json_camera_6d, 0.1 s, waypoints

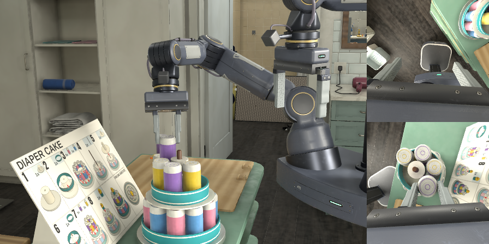R -40 44 1233, 4 99 -12, -100 3 -7, 40. L 238 -32 987, 2 97 23, -50 -19 85, 110. Base. Camera 576, -2 -97 -23
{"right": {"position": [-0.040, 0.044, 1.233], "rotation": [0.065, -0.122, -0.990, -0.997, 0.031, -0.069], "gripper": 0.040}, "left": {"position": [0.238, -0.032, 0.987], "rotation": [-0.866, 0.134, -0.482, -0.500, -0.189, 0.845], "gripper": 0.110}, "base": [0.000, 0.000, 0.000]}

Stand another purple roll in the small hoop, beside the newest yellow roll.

{"right": {"position": [-0.039, 0.087, 1.243], "rotation": [0.064, -0.123, -0.990, -0.997, 0.031, -0.068], "gripper": 0.034}, "left": {"position": [0.238, -0.032, 0.987], "rotation": [-0.866, 0.133, -0.482, -0.500, -0.189, 0.845], "gripper": 0.110}, "base": [0.000, 0.000, 0.001]}
